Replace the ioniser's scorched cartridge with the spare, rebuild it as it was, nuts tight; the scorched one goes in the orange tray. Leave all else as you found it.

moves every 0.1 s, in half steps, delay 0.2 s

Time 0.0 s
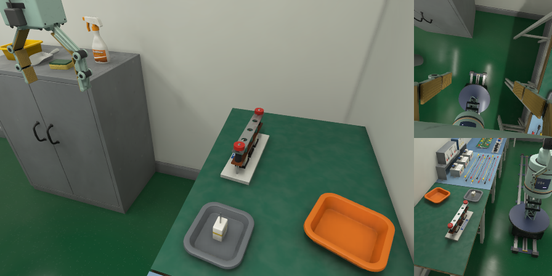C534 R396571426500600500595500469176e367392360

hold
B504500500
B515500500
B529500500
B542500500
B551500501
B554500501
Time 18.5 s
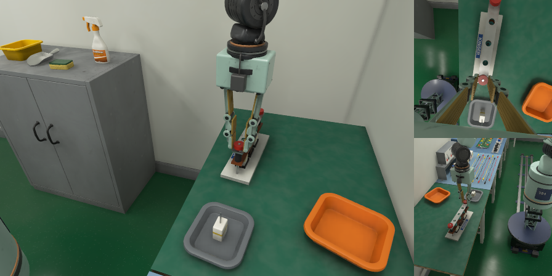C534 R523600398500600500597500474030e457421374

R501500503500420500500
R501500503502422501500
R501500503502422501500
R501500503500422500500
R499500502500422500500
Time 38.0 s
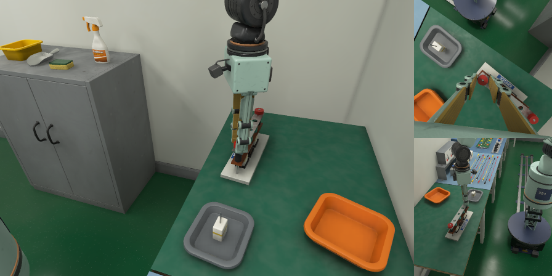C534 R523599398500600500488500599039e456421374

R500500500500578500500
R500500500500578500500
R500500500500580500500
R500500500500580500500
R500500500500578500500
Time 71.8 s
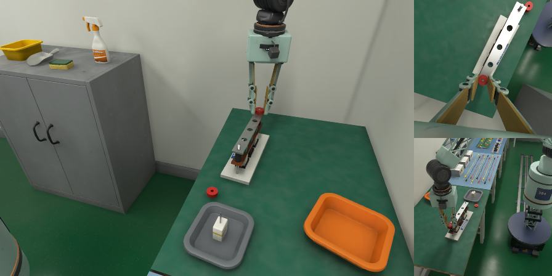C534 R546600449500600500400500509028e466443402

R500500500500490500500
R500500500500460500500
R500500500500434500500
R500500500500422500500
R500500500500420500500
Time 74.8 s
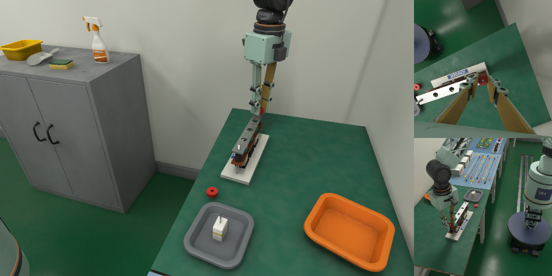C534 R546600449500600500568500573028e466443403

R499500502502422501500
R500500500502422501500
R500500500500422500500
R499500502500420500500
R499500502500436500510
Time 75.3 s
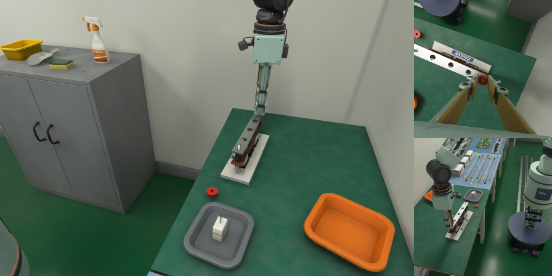C534 R546600449500600500500500600028e465443402

R500500500500468500500
hold
hold
hold
hold
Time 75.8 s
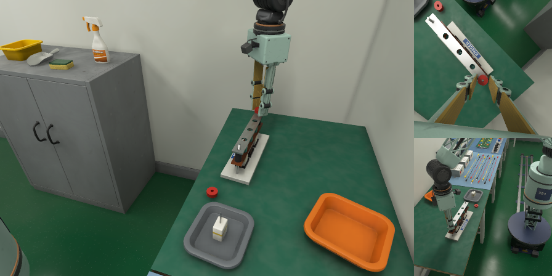C534 R546600450500600500470500595039e465443402

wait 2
R500500500500534500500
R500500500500568500500
R500500500500578500500
R500500500500578500500
R500500500500580500500
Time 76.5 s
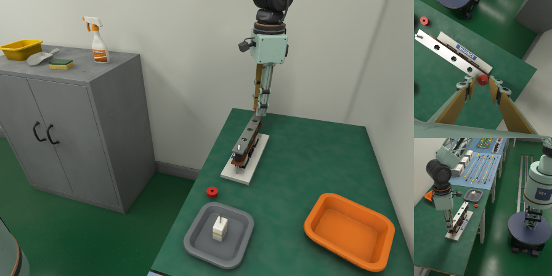C534 R546600449500600500510500600039e465443402

R500500500500580500500
R500500500500578500500
R500500500500578500500
R500500500500578500500
R500500500500580500500
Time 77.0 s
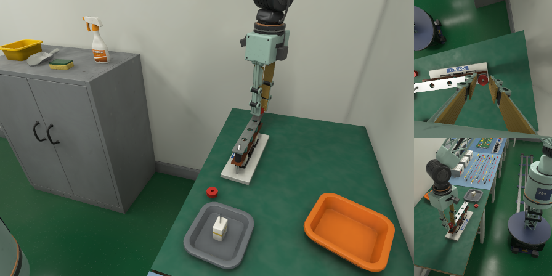C534 R546600449500600500576500566039e466443402

R500500500500580500500
R500500500500578500500
R500500500500578500500
R499500502500578500500
R499500502500578500500
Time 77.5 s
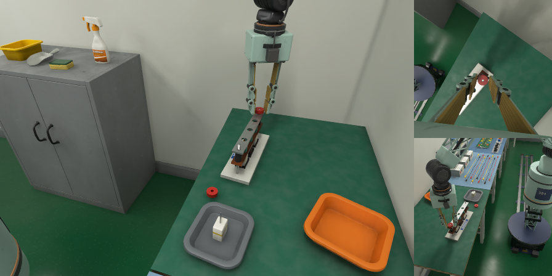C534 R546600449500600500600500496039e466443402

R500500500500578500500
R500500500500578500500
R500500500500580500500
R500500500500580500500
R500500500500578500500
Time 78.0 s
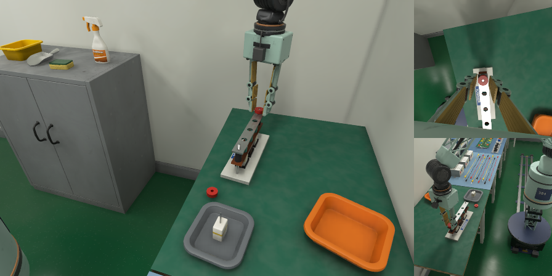C534 R546600450500600500570500428039e466443402

R500500500500578500500
R500500500500578500500
R500500500500578500500
R500500500500578500500
R500500500500578500500
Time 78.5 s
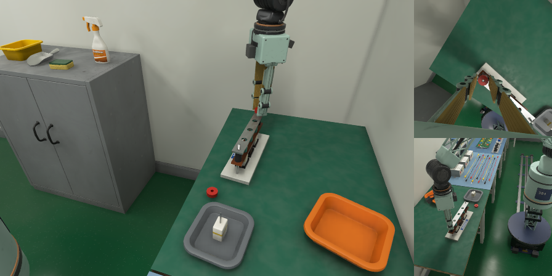C534 R546600450500600500502500400039e466443402

R500500500500580500500
R500500500500578500500
R500500500500578500500
R500500500500578500500
R500500500500578500500
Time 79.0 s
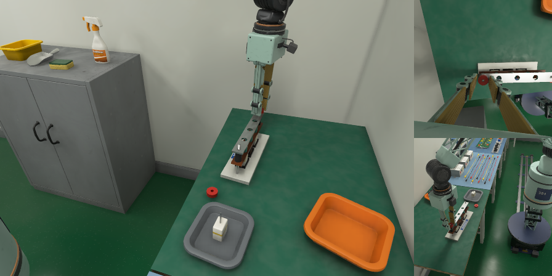C534 R546600450500600500433500426039e466443402

R500500500500578500500
R500500500500580500500
R500500500500580500500
R500500500500568500500
R500500500500538500500
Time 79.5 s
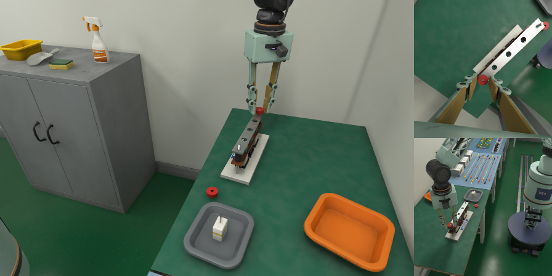C534 R546600450500600500400500493039e466443402

hold
hold
R500500500500498500461
hold
hold
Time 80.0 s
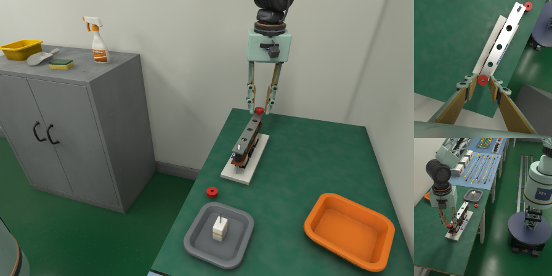C534 R546600450500600500400500510039e466443402

hold
hold
hold
R500500500500490500500
R500500500500460500500
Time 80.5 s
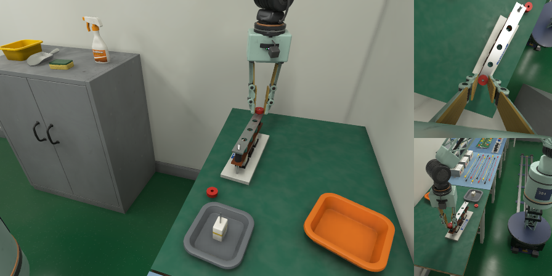C534 R546600450500600500400500509030e466443402

R500500500500434500500
R500500500500422500500
R500500500500420500500
R500500500500422500500
R500500500500422500500
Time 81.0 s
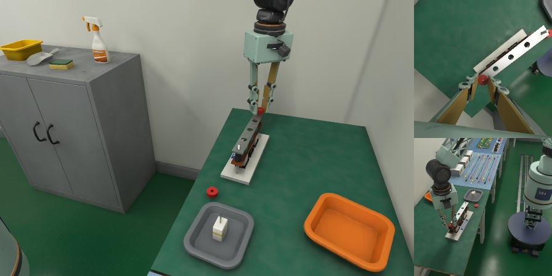C534 R546600449500600500412500453030e466443402

R500500500500422500500
R500500500500420500500
R500500500500420500500
R500500500500422500500
R500500500500422500500
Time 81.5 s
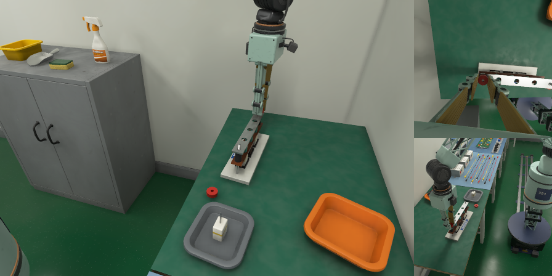C534 R546600449500600500468500405030e465443402

R500500500500420500500
R502500501500422500500
R502500501500422500500
R502500501500422500500
R502500501500422500500
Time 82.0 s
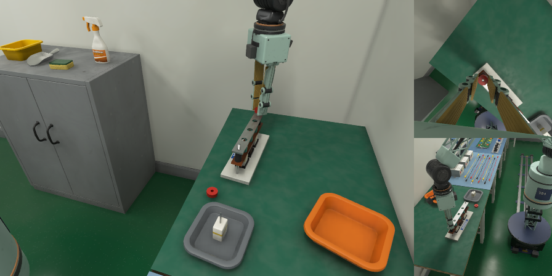C534 R546600449500600500542500409030e465443402

R500500500500420500500
R499500502500420500500
R499500502500422500500
R501500503500422500500
R500500500500422500500
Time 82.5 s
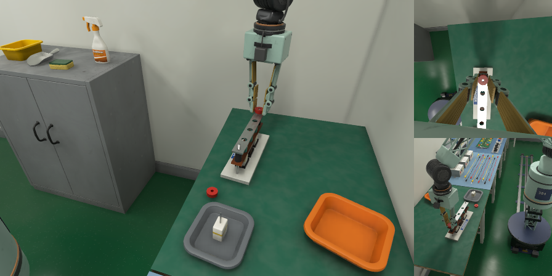C534 R546600449500600500593500462030e465443402

R500500500500422500500
R499500502500422500500
R499500502500420500500
R499500502500420500500
R499500502500422500500
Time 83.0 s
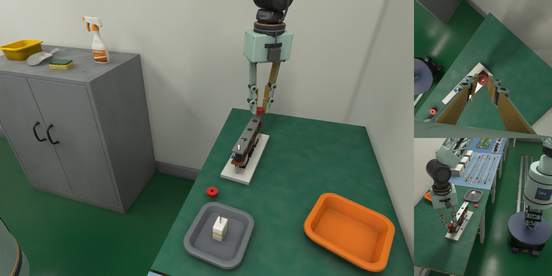C534 R546600449500600500593500536030e465443402

R499500502500422500500
R499500502500422500500
R499500502500420500500
R499500502500420500500
R499500502500422500500
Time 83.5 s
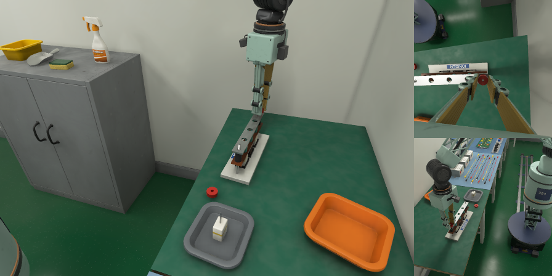C534 R547600449500600500543500590030e465443402

R499500502500422500500
R499500502500422500500
R499500502500436500510
R499500502500468500508
R500500500500492500500
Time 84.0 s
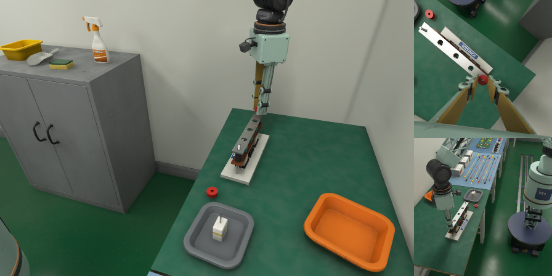C534 R546600449500600500474500597032e465443402

hold
hold
hold
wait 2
R500500500500534500500
R500500500500568500500
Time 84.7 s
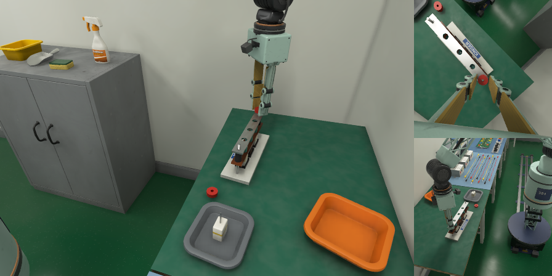C534 R547599449500600500470500596039e465443402

R500500500500578500500
R500500500500578500500
R500500500500578500500
R500500500500580500500
R500500500500580500500
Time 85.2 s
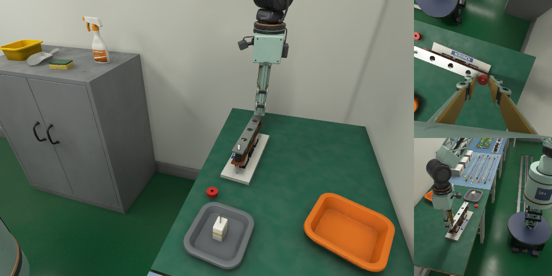C534 R547599449500600500532500595039e465443402

R500500500500578500500
R499500502500578500500
R500500500500578500500
R500500500500578500500
R500500500500578500500
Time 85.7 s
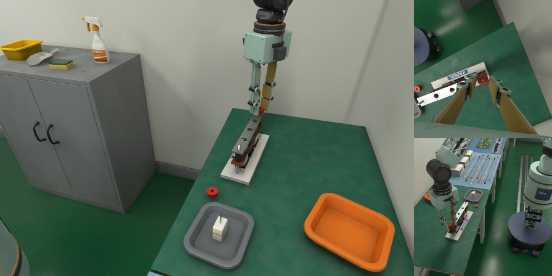C534 R546599450500600500588500547039e465443402

R500500500500578500500
R500502500500580500500
R500500500500580500500
R500500500500578500500
R500500500500578500500
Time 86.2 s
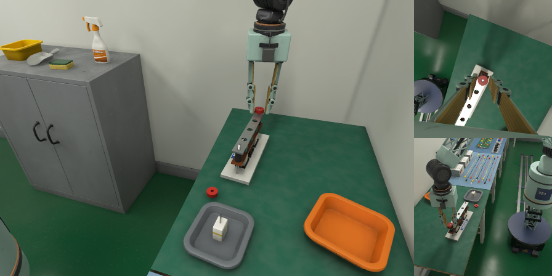C534 R546600449500600500596500473039e465443402

R500500500500578500500
R500500500500578500500
R500500500500578500500
R500500500500580500500
R500500500500580500500
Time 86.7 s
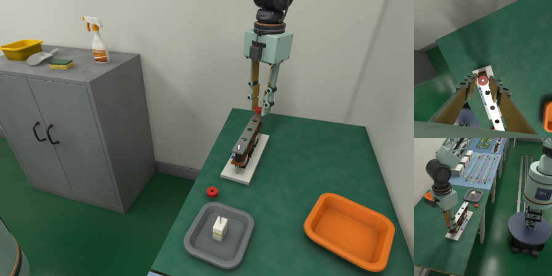C534 R546599450500600500552500415039e465443403

R500500500500578500500
R500500500500578500500
R500500500501578498500
R500500500501578498500
R500500500500578500500
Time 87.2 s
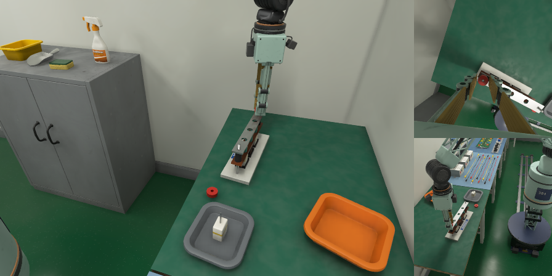C534 R547600449500600500479500402039e465443402

R500500500500578500500
R500500500500578500500
R500500500502580501500
R500500500502580501500
R498500499500578500500
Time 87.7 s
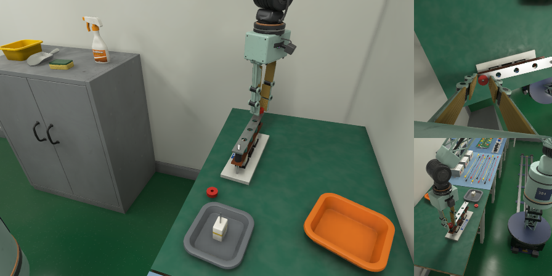C534 R546599450500600500418500443039e465443402

R499500502500578500500
R500500500500568500500
R500500500500538500500
R500500500
hold
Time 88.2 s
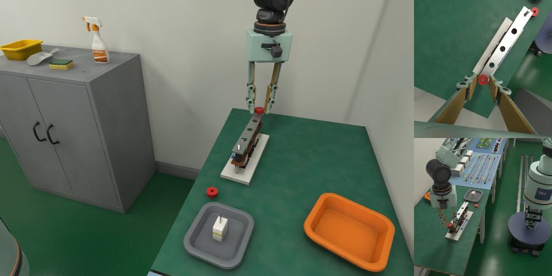C534 R546599449500600500400500508039e465443402

R500500500500500500461
R500500500500500500500
hold
hold
hold
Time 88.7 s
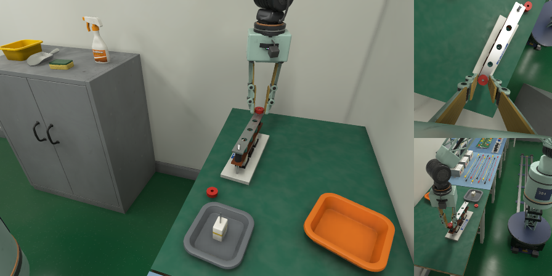C534 R546600450500600500400500510029e465443402

hold
R500500500500490500500
R500500500500460500500
R500500500500432500500
R500500500500422500500
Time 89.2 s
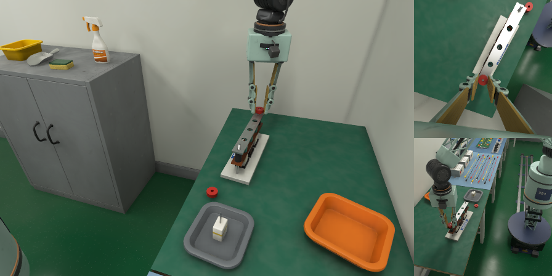C534 R546600450500600500400500503028e465443402

R500500500500422500500
R500500500500420500500
R500500500500420500500
R500500500500422500500
R500500500500422500500
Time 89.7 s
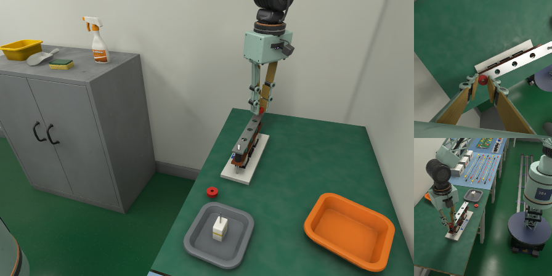C534 R546600449500600500425500434028e466443402

R500500500500422500500
R500500500500422500500
R500500500500422500500
R502500501500420500500
R502500501500420500500
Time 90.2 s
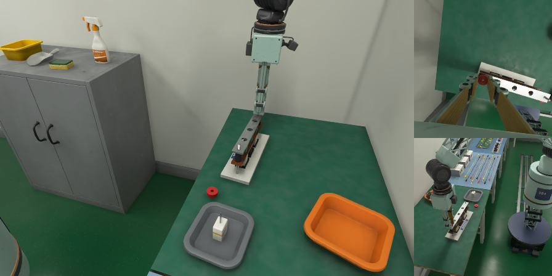C534 R546599449500600500490500401028e465443402

R502500501500422500500
R502500501500422500500
R502500501500420500500
R502500501500420500500
R501500503500422500500
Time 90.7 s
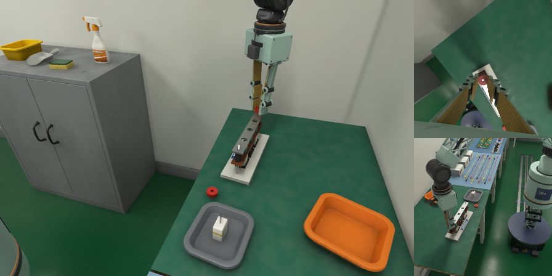C534 R546599449500600499561500421028e465443402

R501500503502422501500
R501500503502422501500
R502500501500422500500
R499500502500422500500
R499500502500422500500
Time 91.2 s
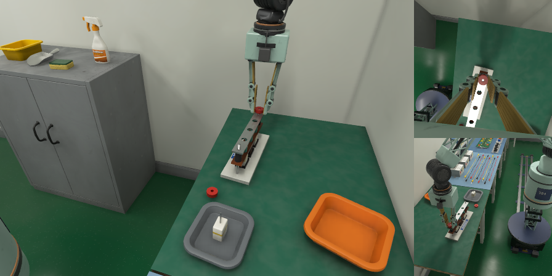C534 R546599449500600500599500484028e465443402

R499500502500420500500
R499500502500420500500
R499500502500422500500
R499500502500422500500
R499500502500420500500
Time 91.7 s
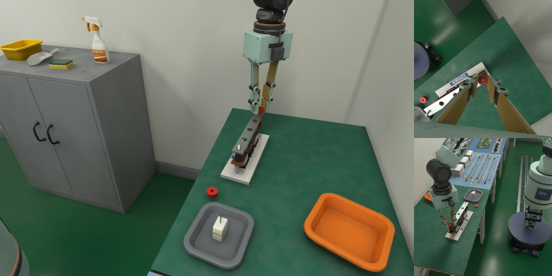C534 R546599449500600500583500556028e465443402

R499500502500420500500
R499500502500422500500
R499500502500422500500
R500500500500422500500
R500500500500422500500
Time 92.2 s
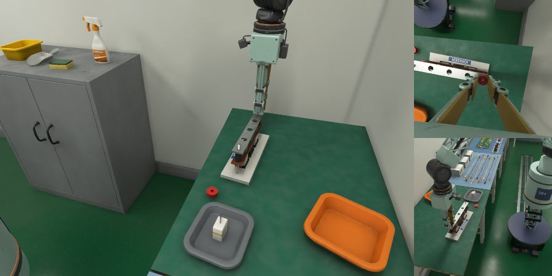C534 R547599449500600500522500598028e465443402

R500498500500438500500
R500494500500468500500
R500494500
R500496500
hold
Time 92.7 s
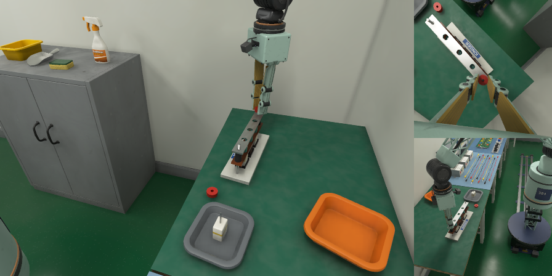C534 R546599450501600500470500595028e465442402

hold
R500486500500504500500
R497474503499508502500
R486474518499516502500
R476488536500524500500
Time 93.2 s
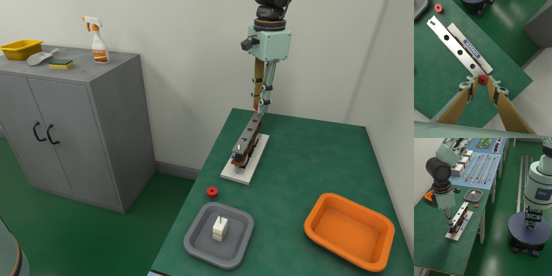C534 R546595450500600500473500596028e464441402

R465512552498542499500
R456536562500558500500
R460562559500566500500
R467572547502568501500
R478586532503568499500
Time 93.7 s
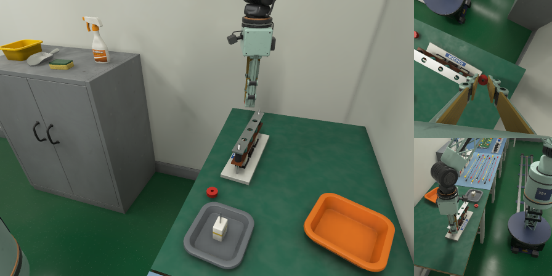C534 R537601463500600499517501599028e460444411

R486592522503566499500
R493584512503552499500
R497566503503534499500
R500544500503518499500
R500528500503508499500
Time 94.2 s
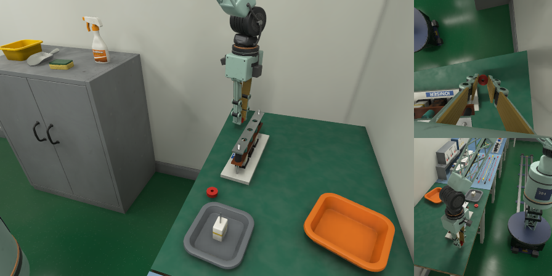C534 R533623469500600499564501577028e465456419

R500514500
R498502499500500500500
hold
hold
R500500500500500500517
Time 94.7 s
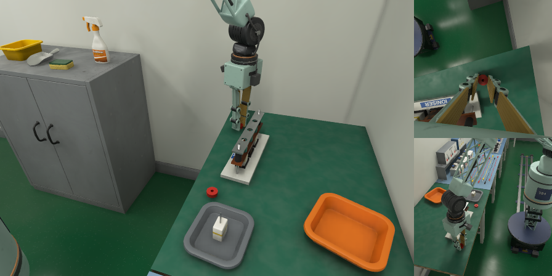C534 R533627469500600500567500574028e466458420

hold
hold
hold
hold
hold
